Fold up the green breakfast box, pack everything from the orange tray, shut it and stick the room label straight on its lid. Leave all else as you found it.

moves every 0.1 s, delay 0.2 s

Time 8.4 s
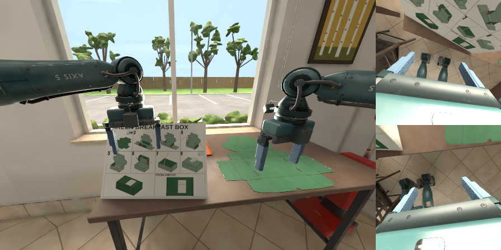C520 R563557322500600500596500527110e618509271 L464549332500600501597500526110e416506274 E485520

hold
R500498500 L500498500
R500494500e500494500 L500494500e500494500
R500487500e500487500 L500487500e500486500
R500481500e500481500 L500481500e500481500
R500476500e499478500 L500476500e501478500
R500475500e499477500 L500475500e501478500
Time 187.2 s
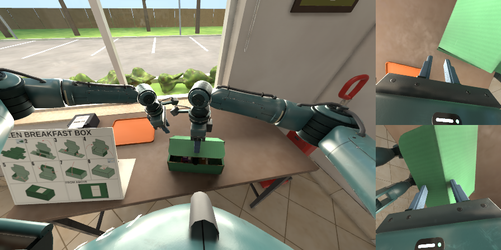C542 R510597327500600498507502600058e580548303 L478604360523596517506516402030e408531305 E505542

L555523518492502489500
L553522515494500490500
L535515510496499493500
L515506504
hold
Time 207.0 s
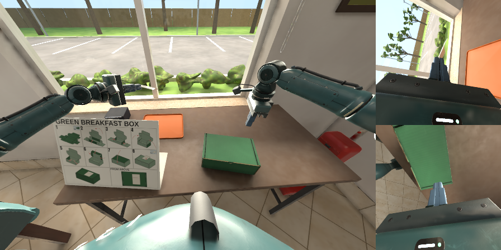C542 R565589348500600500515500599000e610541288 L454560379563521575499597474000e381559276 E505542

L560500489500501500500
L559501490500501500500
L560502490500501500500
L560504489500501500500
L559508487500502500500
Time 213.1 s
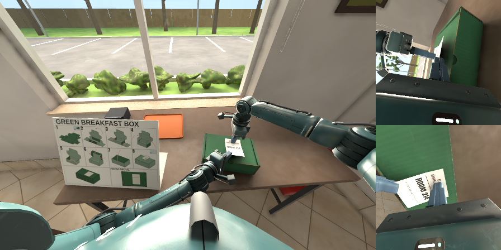C542 R557622352500600500515500599000e601556292 L549617333570521568496597475000e443613262 E505542

hold
L499500500
L499499496
L499498491
L498498485
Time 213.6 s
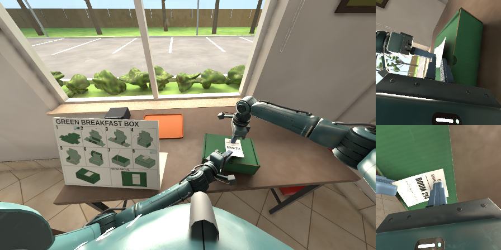C542 R557622352500600500515500599000e601556292 L549617332570521568496597475012e443613262 E505542

R500505500 L496496480
R500498500 L493488477
R499491497 L490479477
R497491482 L488474477
R495498468 L487474476
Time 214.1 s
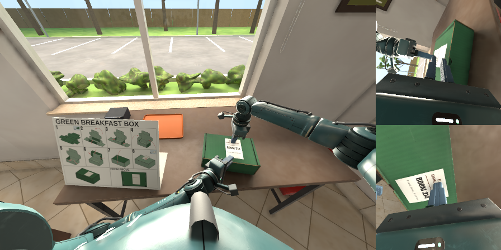C542 R557621351500600500515500599000e601556292 L546613323570521568496597475012e440614256 E505542

R497509474 L488474476
R499515490 L489476479
R499512499 L493485487
R500506500
R500499500
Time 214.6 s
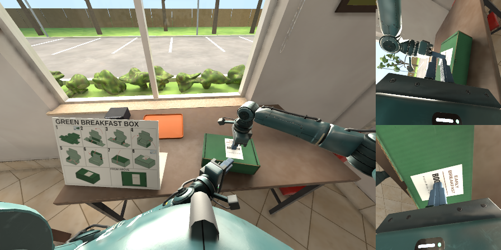C542 R556622342500600501515499599000e606556288 L540600311570521568496597475012e434614252 E505542

R499491497
R497491482
R495498468e514497489
R496509475
R498514491
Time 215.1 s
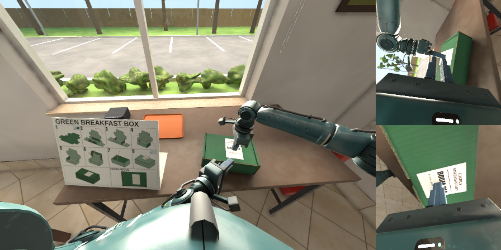C542 R555619337500600500515500599000e608556286 L540599310570521568496597475012e434614252 E505542

R500511500
R500506500
R500499500
R500491500
R500490500
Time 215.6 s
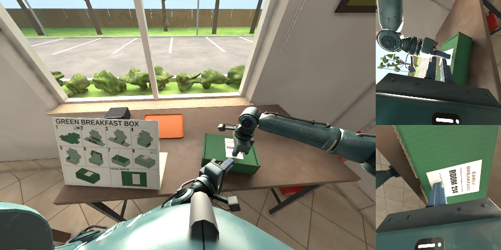C542 R554622333500600501515499599000e611556284 L540599311570521568496597475012e434614252 E505542

hold
hold
hold
hold
R510485498500500500540 L498490486500500500540e498499497
R521471496500500500540 L496482474500500500540e496499500
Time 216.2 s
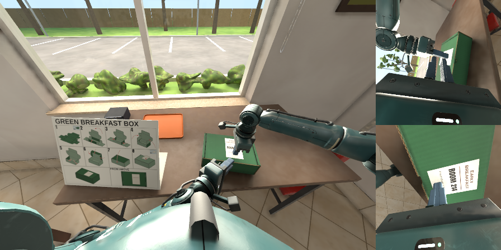C542 R554619333500600500515500599000e611555284 L540599310570521568496597475012e434614252 E505542

R527464495500500500540 L496486479500500500540e497499502
R526466494499500500540 L499496493499500500536e499500502
R525465496500500500540 L500500500e500500501
R526465495500500500540 L500500500500500500500
R526465495500500500540
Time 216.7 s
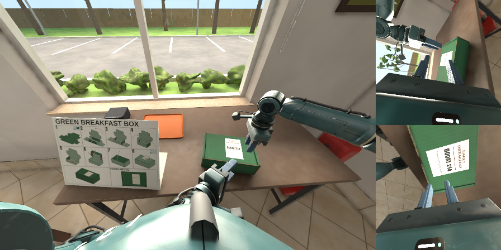C542 R567602330500600500515500599039e619547277 L539594303570521568496596474051e433614252 E505542

R524468495499500500532
R515480497
R506493499
hold
hold
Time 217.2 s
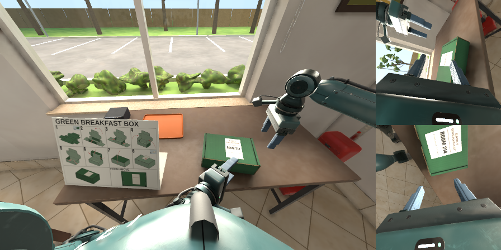C542 R576589329500600500515500599079e624542271 L539594303570521568496597474060e433614252 E505542

hold
hold
hold
L500501500
hold
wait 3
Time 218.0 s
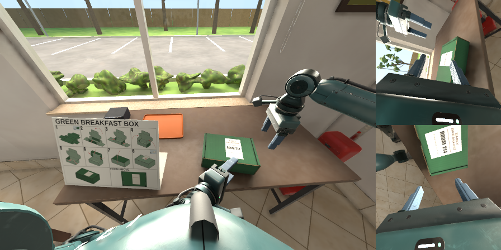C542 R576589329500600500515500599080e624542271 L539594303570521568496597474060e433614252 E505542

hold
hold
hold
hold
hold
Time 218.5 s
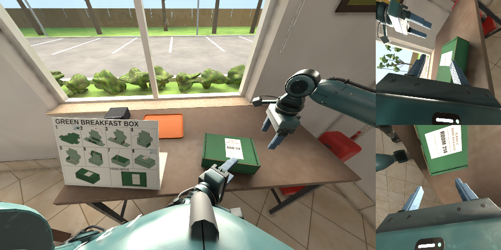C542 R576589329500600500515500599080e624542271 L539594303570521568496597474060e433614252 E505542

hold
hold
hold
hold
hold
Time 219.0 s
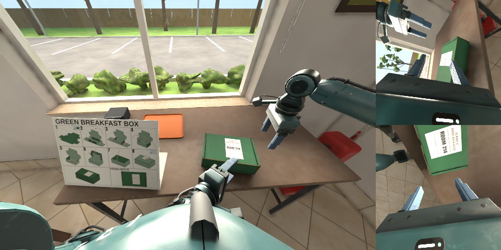C542 R576589329500600500515500599080e624542271 L539594303570521568496597474060e433614252 E505542

done
